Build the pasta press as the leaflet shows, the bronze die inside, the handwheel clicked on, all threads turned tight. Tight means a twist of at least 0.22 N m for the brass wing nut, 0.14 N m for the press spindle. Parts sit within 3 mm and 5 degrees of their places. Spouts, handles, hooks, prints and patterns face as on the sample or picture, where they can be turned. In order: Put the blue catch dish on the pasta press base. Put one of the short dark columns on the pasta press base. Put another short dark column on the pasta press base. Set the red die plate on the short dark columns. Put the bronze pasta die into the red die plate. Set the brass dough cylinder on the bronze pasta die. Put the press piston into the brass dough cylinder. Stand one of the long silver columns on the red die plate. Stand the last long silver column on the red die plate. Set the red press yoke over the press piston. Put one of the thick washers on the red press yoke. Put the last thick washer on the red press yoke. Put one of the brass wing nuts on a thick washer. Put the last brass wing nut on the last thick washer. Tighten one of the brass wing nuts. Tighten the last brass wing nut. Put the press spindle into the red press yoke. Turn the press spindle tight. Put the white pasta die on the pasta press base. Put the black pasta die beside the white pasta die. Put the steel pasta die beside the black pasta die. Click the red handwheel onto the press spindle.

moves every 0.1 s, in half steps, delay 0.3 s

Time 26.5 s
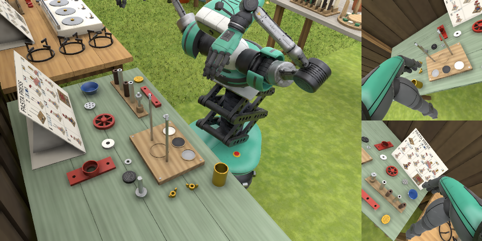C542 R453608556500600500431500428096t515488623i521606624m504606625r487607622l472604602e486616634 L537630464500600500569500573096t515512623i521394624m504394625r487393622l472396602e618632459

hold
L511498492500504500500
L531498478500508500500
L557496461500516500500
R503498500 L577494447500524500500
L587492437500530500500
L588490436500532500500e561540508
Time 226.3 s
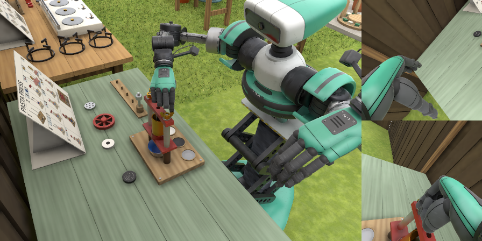C542 R497645422509594467500467406000t521544580i518546624m506543574r490540566l477539559e492636539 L562603335500600500597500525096t515512623i521394624m504394625r487393622l472396602e624626349

R466500491i499506502
R467500501500508500500i499505502
R476500510500524500500i499505501
R487498510500536500500
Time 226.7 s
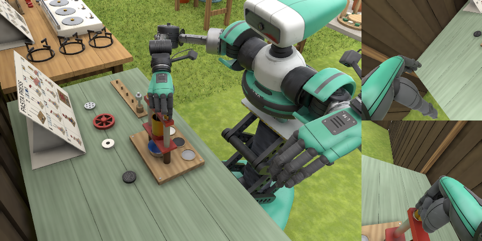C542 R495645416510594468500467405000t521544580i518545623m506543574r490540566l477539559e490636533 L562603335501600500597500525096t515512623i521394624m504394625r487393622l472396602e624627349

R494498511499540501500
R494498511499542501500i499503501
R496498513500542500500i500498500
R500498514500542500500
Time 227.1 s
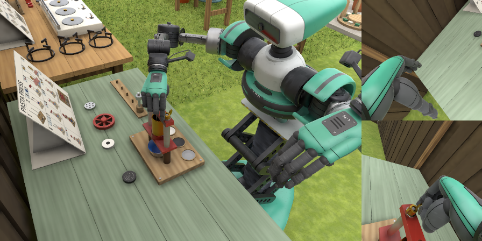C542 R490646416505594467487468406000t521544580i517551625m506543574r490540566l477539559e490635535 L562603335501600500597500525096t515512623i521394624m504394625r487393622l472396602e624627349

R503498511501542501500
R504500510501542501500
R504498510500542500500i501495498
R504500510500542500500i501495499e495484477
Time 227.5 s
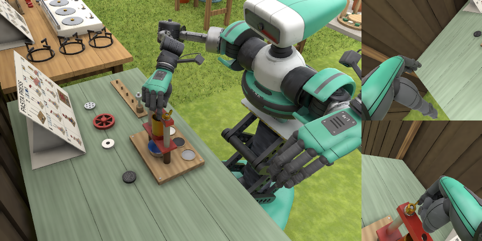C542 R488645419495594466461467414000t521544580i516556627m506543574r490540566l477539559e491633537 L561603335501600500597500525096t515512623i521394624m504394625r487393622l472396602e624627349

R504500510500540500500
R507498507500534500500
R504500504
hold
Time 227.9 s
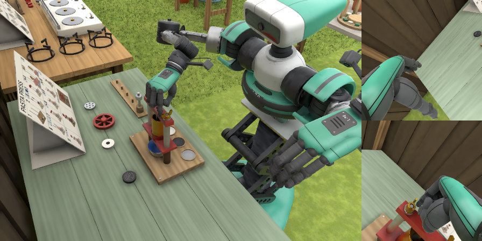C542 R489645421486594469438467429000t521544580i517549625m506543574r490540566l477539559e490631534 L562603335501600500597500525096t515512623i521394624m504394625r487393622l472396602e624627349

hold
hold
R503498503501510501500
R506498506501522501500
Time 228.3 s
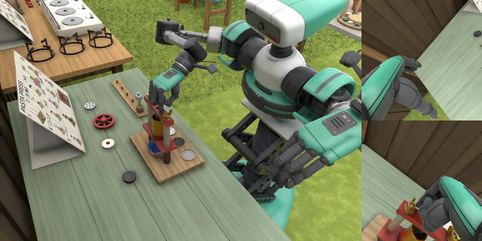C542 R489645422481594472428467439000t521544580i517548624m506543574r490540566l477539559e489629530 L562603335501600500597500525096t515512623i521394624m504394625r487393622l472396602e624626349

R508500506500526500500
R507500507500526500500
R507500507500526500500
R507498504500526500500
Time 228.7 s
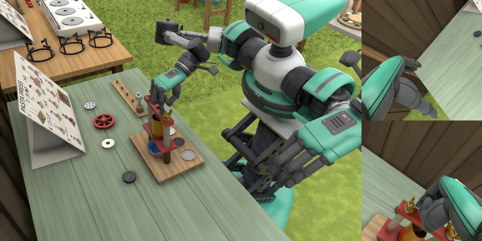C542 R490645423478594474422467446000t521544580i517548624m506543574r490540566l477539559e489628527 L562603335501600500597500525096t515512623i521394624m504394625r487393622l472396602e624626349

R506500503
hold
R501500501500502500500
hold
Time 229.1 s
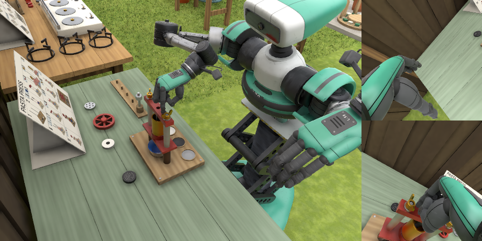C542 R491645424474594478414467461000t521544580i517548624m506543574r490540566l477539559e488627521 L562603335501600500597500525096t515512623i521394624m504394625r487393622l472396602e624626349

hold
hold
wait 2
R499500499
hold
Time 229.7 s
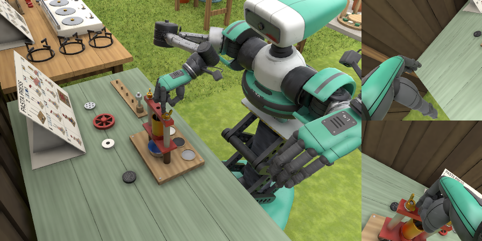C542 R491645424474594478414467462000t521544580i517548624m506543574r490540566l477539559e488626519 L562603335501600500597500525096t515512623i521394624m504394625r487393622l472396602e624626349

hold
hold
R503500503500510500500e502490487
R507500504500520500500
R511498503501526501500
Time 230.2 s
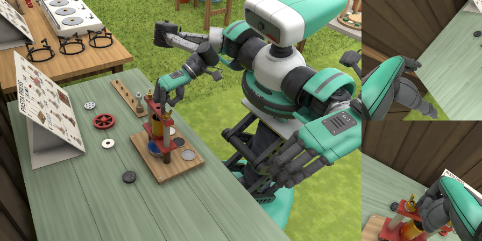C542 R491645424474594478414467462000t521544580i517548624m506543574r490540566l477539559e488627519 L562603335501600500597500525096t515512623i521394624m504394625r487393622l472396602e624626349

R510498501501526501500e505476459
R510498501500526500500e509464460
R510500501500526500500e509462466
Re507472479
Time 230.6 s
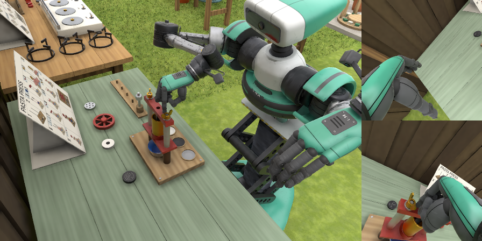C542 R492645425471594482409467474000t521544580i517548624m506543574r490540566l477539559e488625515 L562603335501600500597500525096t515512623i521394624m504394625r487393622l472396602e625626349

R503498500500506500500
hold
hold
hold
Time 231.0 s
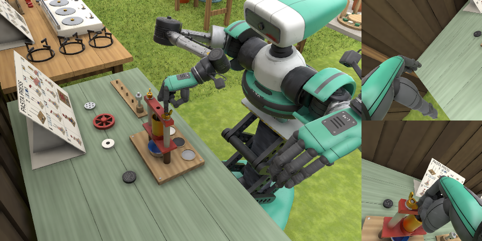C542 R493645425469594486407467486000t521544580i517548624m506543574r490540566l477539559e490618508 L562603335501600500597500525096t515512623i521394624m504394625r487393622l472396602e624626349

R504500499501510499500e506486483
R508500500500522500500e512468472
R511500497500526500500e519448468
R511498497500526500500e526440469
R510498496500526500500e530438468
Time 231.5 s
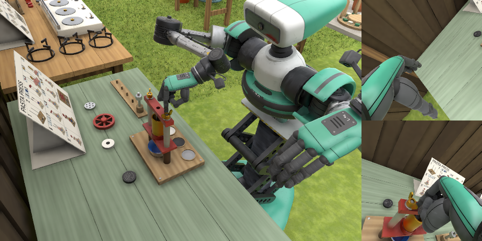C542 R494646425469594487406468489000t521544580i517548624m506543574r490540566l477539559e490617508 L562603335501600500597500525096t515512623i521394624m504394625r487393622l472396602e624627349

R509498497500526500500e530444471
Ri500499500e520468480
R501498499500506500500
hold
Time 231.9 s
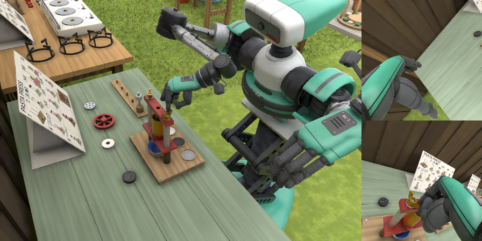C542 R495645424467594493406467506000t521544580i517548624m506543574r490540566l477539559e495606501 L562603335500600500597500525096t515512623i521394624m504394625r487393622l472396602e624626349

hold
R503500500
R504500499500506500500e509488492
R507500496500516500500e521472479
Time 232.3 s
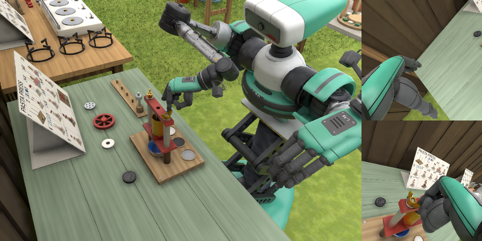C542 R496645424467594495406468513000t521544580i517548625m506543574r490540566l477539559e497602499 L562603335501600500597500525096t515512623i521394624m504394625r487393622l472396602e624626349

R510498493500524500500e531462469
R510498490500526500500e537462464
R510498490500526500500e537466464
R509498489500526500500i500496499e539470462
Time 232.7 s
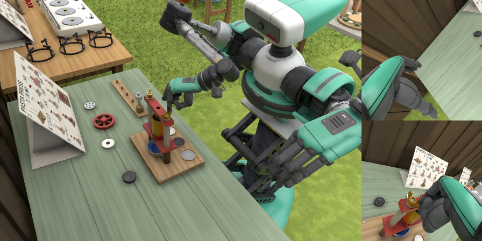C542 R496646424467594496407468518000t521544580i517549625m506543574r490540566l477539559e499599497 L561603335501600500597500525096t515512623i521394624m504394625r487393622l472396602e624626349

R507498490500520500500i501495498e531478469
R506498492500510500500i501494498e519488482
Ri501494498
R501498496500500500500i502490497
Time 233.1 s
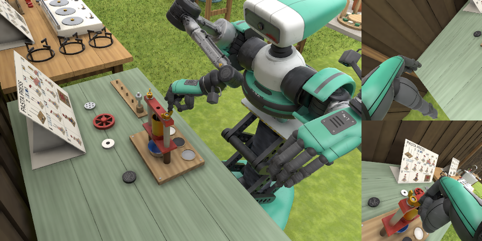C542 R498646423467594503412468534000t521544580i517551626m506543574r490540566l477539559e506593490 L561603335501600500597500525096t515512623i521394624m504394625r487393622l472396602e624626349

hold
R503498494500502500500
R506500492500510500500i501490497e516492485
R507500487500518500500i501490496e529486472
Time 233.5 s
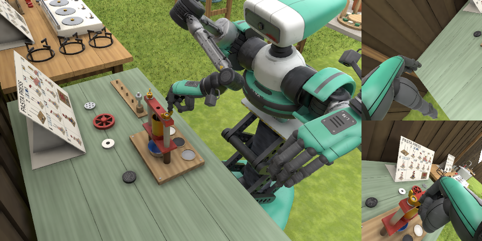C542 R498646423467594505414468539000t521544580i516553626m506543574r490540566l477539559e508591488 L562603335501600500597500525096t515512623i521394624m504394625r487393622l472396602e624626349

R507498485500524500500e537482466
R506498483500526500500e538486465
R506498483500526500500i502487495e540488464
R504498482500524500500i503485495e537492466
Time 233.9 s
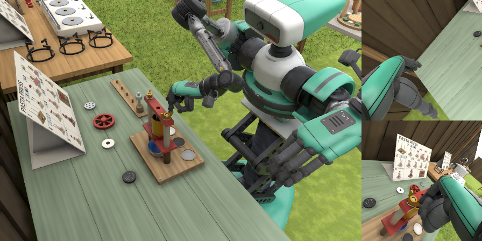C542 R498646423467594507416468544000t521544580i517551626m506543574r490540566l477539559e511590486 L561603335501600499597499525096t515512623i521394624m504394625r487393622l472396602e624626349

R502498484500514500500i503484494e523496478
R502498487499506501500i503484494e511498489
Ri501486495
Ri501486495
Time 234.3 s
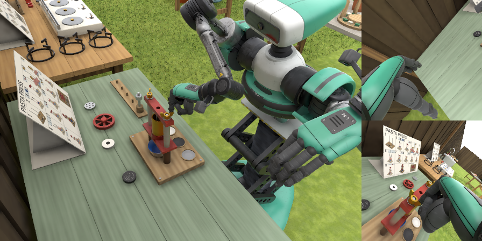C542 R499646421469594514426468559000t521544580i516553626m506543574r490540566l477539559e518587479 L562603336501600499597500525096t515512623i521394624m504394625r487393622l472396602e624626349

Ri502485495
R502498487500500500500i503484494
R503498483500506500500i503483494e514500486
R503500480500510500500e521500479
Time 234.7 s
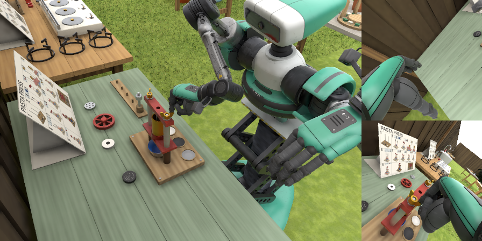C542 R499646421469594514428467561000t521544580i516552626m506543574r490540566l477539559e519587478 L562603336501600499597500525096t515512623i521394624m504394625r487393622l472396602e625626349

R500500477500510500500i502482493e524500476
R500500475500510500500i502482493e523502480
R497500475500512500500i502481492e524504476
R497500475499508501500e521504479
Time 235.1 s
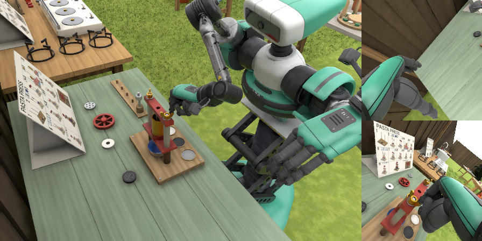C542 R499646421470594516432467565000t521544580i518552626m506543574r490540566l477539559e521587476 L562602336501600499597500525096t515512623i521394624m504394625r487393622l472396602e625626349

R497500477499504501500i504479491
Ri504479491
R497500480499498499500
hold
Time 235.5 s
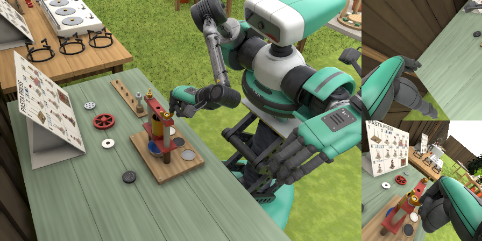C542 R499646420472594519437467570000t521544580i516553626m506543574r490540566l477539559e525587473 L562602336500600499597500525096t515512623i521394624m504394625r487393622l472396602e624626349

Ri505476490
R495500477i506474489
R492500474
hold
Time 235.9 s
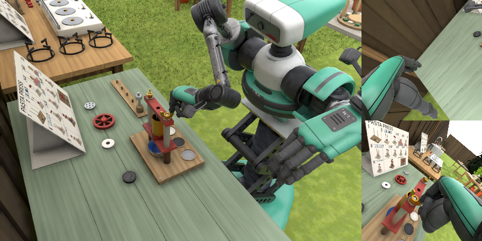C542 R499646419472594519437468571000t521544580i516554626m506543574r490540566l477539559e525587472 L562602336500600499597500525096t515512623i521394624m504394625r487393622l472396602e624627349

Ri506474488
Ri506474488
hold
Ri506474488
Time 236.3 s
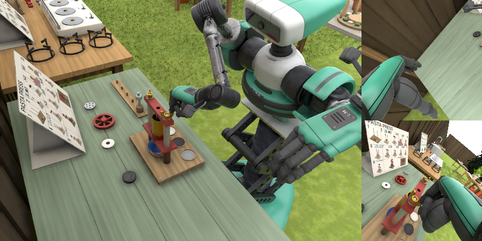C542 R499645419472594519437468571000t521544580i516552626m506543574r490540566l477539559e525587472 L562602337500600499597500525096t515512623i521394624m504394625r487393622l472396602e624627349

R496500487
R500500506
R503500514i506474488
R506500509
hold
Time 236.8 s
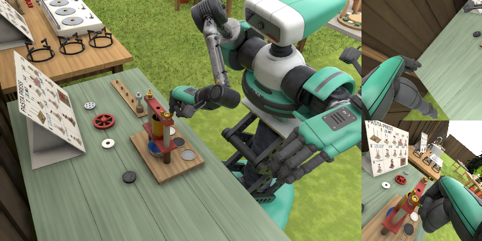C542 R499646420472594518437468571000t521544580i517551625m506543574r490540566l477539559e525587472 L562602336500600499597500525096t515512623i521394624m504394625r487393622l472396602e624627349

Ri504486492
Ri503488493
R499496496i503490494
R499478496i503492495
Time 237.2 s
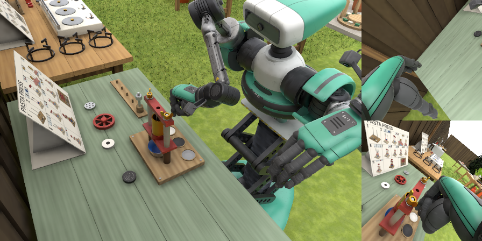C542 R499646422472594518437468570000t521543581i519539621m506543574r490540566l477539559e523585475 L562603335501600500597500525096t515512623i521394624m504394625r487393622l472396602e624627349

R497458500500498500500i501497499e517480509
R493438510499490499500e510468530
R490432524499480496500i498510505e492464555
R481432541497470494500i498509503
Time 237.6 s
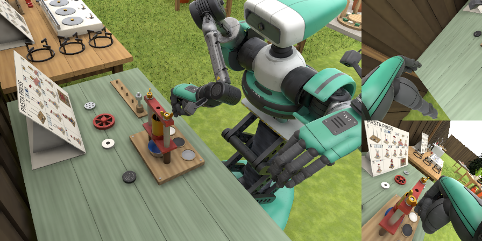C542 R499645421472594518436468570000t521542581i520533618m506543574r490540566l477539559e524585476 L562603335500600500597500525096t515512623i521394624m504394625r487393622l472396602e624627349

R470442555497466494500i499508503
R464456566499464493500e459482616
R460472573497464491500e455496623
R458492575497464491500e458508626
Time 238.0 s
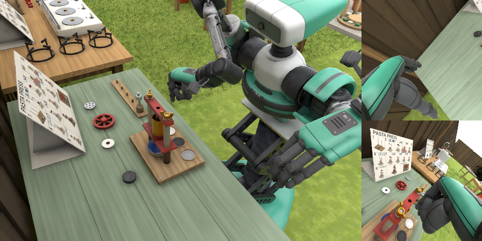C542 R497632425472595513427470562000t521543581i518543623m506543574r490540566l477539559e523578486 L562603335500600500597500525096t515512623i521394624m504394625r487393622l472396602e625626349

R458508575499464493500e466516623
R461526572501464493500
R464540566501464493500e461552611
R468554559500464492500e451576604
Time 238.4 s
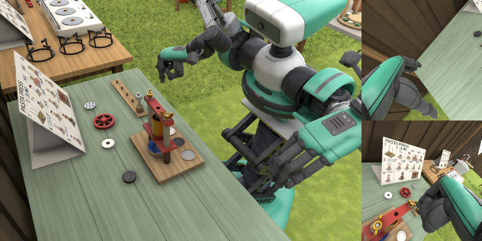C542 R489626439475597504413476542000t521544580i518548625m506543574r490540566l477539559e515576510 L562603335500600500597500525096t515512623i521394624m504394625r487393622l472396602e624626349

R471562551500466492500e453590594
R480556537500470494500e471574573
R488548523501478496500
R496526510500488497500
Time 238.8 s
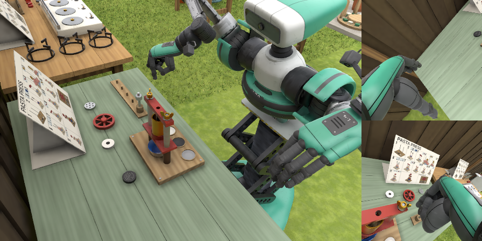C542 R483633452480598499404480518000t521544580i518548625m506543574r490540566l477539559e507586533 L562603335500600500597500525096t515512623i521394624m504394625r487393622l472396602e624627349

R500510503
R501500501500498500500
R500500500
hold
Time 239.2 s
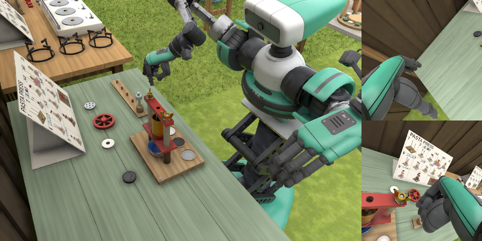C542 R480643458484599496401484502000t521544580i518548625m506543574r490540566l477539559e503597544 L562603335501600500597500525096t515512623i521394624m504394625r487393622l472396602e624627349

Rt500501502i499503501m500500501
Rt499498518i499517504m499501512
Rt497481538i501537504m499511532l501500500
Rt495458541i504547500m499540547
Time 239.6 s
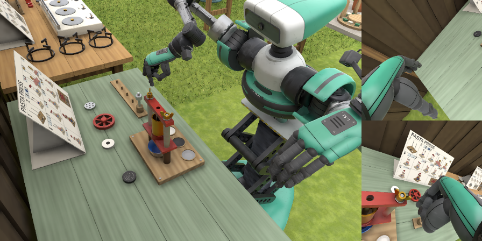C542 R480643458484599495401484501000t521544580i518548625m506543574r490540566l477539559e503598545 L562603335501600500597500525096t515512623i521394624m504394625r487393622l472396602e624627349

Rt495448524i504536497m501559537
Rt497463507i506524495m501547518l501500500
Rt499480498m501529503
hold
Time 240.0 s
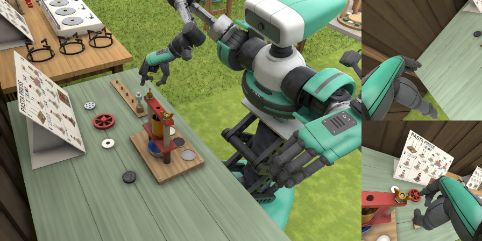C542 R480643458484599495401484501045t517518623i519590628m505565617r490540566l478539559e503598545 L562603335501600500597500525096t515512623i521394624m504394625r487393622l472396602e624627349

hold
hold
R493482513501492499500t500499500e500518523
R484466530501482496500t500502501i500497501m500497500e504538550
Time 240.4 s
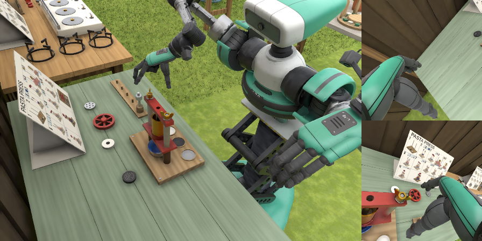C542 R480643458484599495401484501096t515489623i524604625m506606626r490540566l479539559e503598545 L562603335501600500597500525096t515512623i521394624m504394625r487393622l472396602e624627349

R468472556501472493500t500508501i500492500m500492499
R460492576501466493500t500512501i500489500m500488499
R455518583503462494500t500512501i500490500m500489500
R457538579503462494500t500512500i500490500m500487500
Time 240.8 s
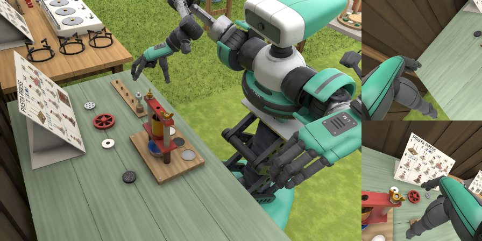C542 R478639461486599495401486493096t515489623i524602625m506605626r490540566l479539559e504601549 L562603335501600500597500525096t515512623i521394624m504394625r487393622l472396602e624627349

R460556570506462494500t500512500i500488500m500487500
R464566563506462494500t500511500i500490500m500488500
R468572556506462494500t500501500i500499500m500497500
R471578553506462494500t500505500i500499500m500498500r500500499
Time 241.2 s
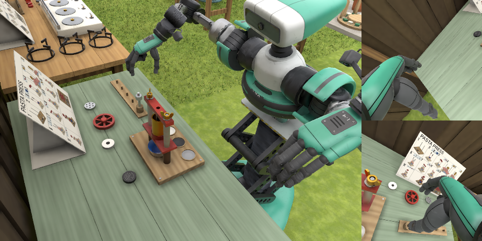C542 R469644477492599494406490468069t515505625i524588626m506589625r490540566l479539559e510619568 L562603335500600500597500525096t515512623i521394624m504394625r487393622l472396602e624626349

R474582548507462496500t500500499i500498500m500498500r500500499
R477582539507464496500t500503500i500496500m500495500r499500500
R483572528506470497500t500504500i500495500r500500501
R490556518504478499500t500506500i500497500r500500499
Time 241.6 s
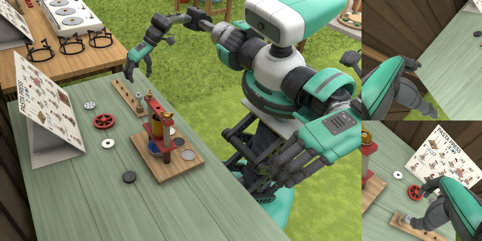C542 R463659488498600496418496444055t515512625i524582626m506582625r490540566l479539559e520633577 L562603335500600500597500525096t515512623i521394624m504394625r487393622l472396602e624626349

R497530508503488500500t500501500r501500500
R500510503500494500500t500502500i500498500m500498500
Rt499500500i500499500m500499500
R500500500500500500500t500501500
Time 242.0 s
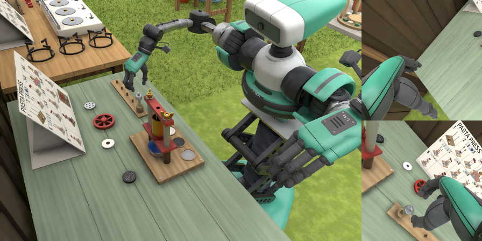C542 R460672494500600500430500429046t515516624i524577626m506578625r490540566l479539559e524638580 L562603335501600500597500525096t515512623i521394624m504394625r487393622l472396602e624626349

Rr499500500
hold
R500506500i500499500
R501522499t500506499i500496499m500498499r500500499
R501536499t500502500i500497500m500498500r501500500
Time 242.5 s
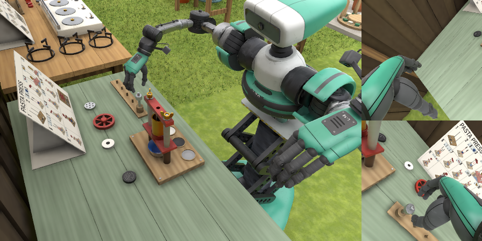C542 R460673494500600500431500428045t515517624i523576626m506576625r490540566l479539559e525638580 L562603335501600500597500525096t515512623i521394624m504394625r487393622l472396602e624626349

R500544500t500503500i500498500
R500542500t500507500i500496500m500496500r500500498l500500498
R500536500t500504500i500495500m500496500r499500500l500500501
R503524500t500504500i500495500m500496500l500500501
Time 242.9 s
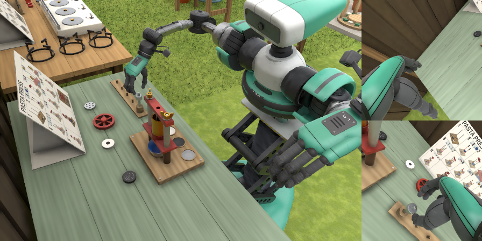C542 R460677494500600500431500428039t515520624i523573625m506575625r490540566l479539559e525638580 L562603335501600500597500525096t515512623i521394624m504394625r487393622l472396602e624626349

Rt500503500i500495500m500496500l500500501
Ri500495500m500496500
Rt500503500i500495500m500496500
Rt500504500i500495500m500496500
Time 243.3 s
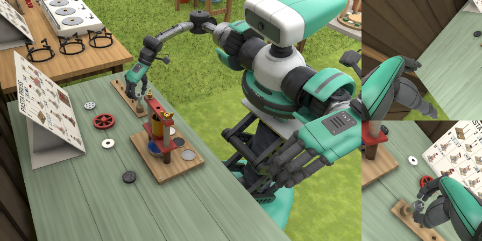C542 R460684494500600500431500428031t515524624i523569625m506571625r490540565l479539560e526638580 L562603335501600500597500525096t515512623i521394624m504394625r487393622l472396602e624626349

Rt500499500i500499500m501496500
Rm501496500
Rt500502499i500497499m500501500
Rt501511498i499494499m500499499r500500499l501500499
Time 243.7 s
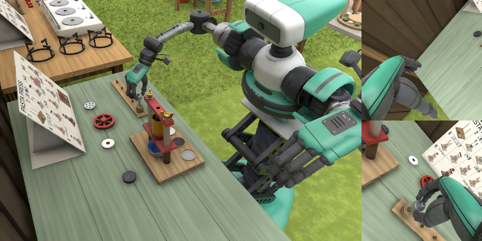C542 R460684494500600500431500428024t515527624i524564626m506566625r490540566l478539560e526638581 L562603335501600500597500525096t515512623i521394624m504394625r487393622l472396602e624626349

Rt501517496i499492498m499496498r500500497l501500497
Rt501514497
Rt501512497r500500497l501500497
Rm500495498r500500497l501500497
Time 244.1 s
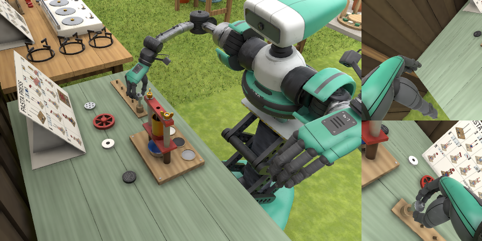C542 R460684494500600500431500428023t515526624i524563626m506565625r490540566l479539559e526638581 L562603335501600500597500525096t515512623i521394624m504394625r487393622l472396602e624626349

hold
Rt502512497i499492497r500500497l500500498
R500496500t502513497r500501497l500500498
R500476500m500495498l500500498
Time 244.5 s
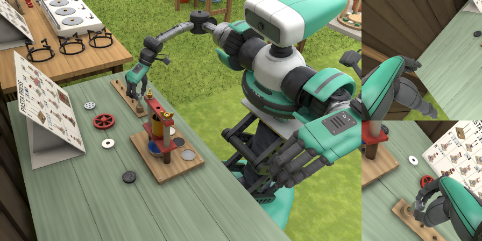C542 R460684494500600500431500428021t515528624i524563626m506565625r490540562l479539556e526638581 L562603335501600500597500525096t515512623i521394624m504394625r487393622l472396602e624626349

R500452500r500501498l500501498
R500428497500494500500t502515496i498491498m500494498r500501498
R503414492500486500500t502516496
R507410485500474500500t502517495i498490497m500493498r500501499l500501499
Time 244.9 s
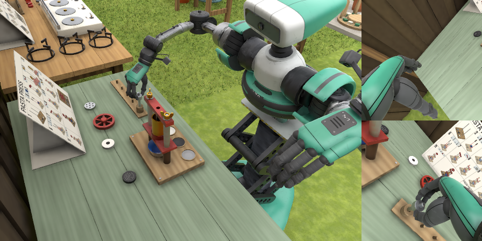C542 R460683494500600499431500428021t515528624i524563625m506564625r490540558l479539553e526638581 L562603335501600500597500525096t515512623i521394624m504394625r487393622l472396602e624626349

R512412475500466500500r500502499
R513412468500460500500l500501499
R516414465501460499500
R516416462501460499500
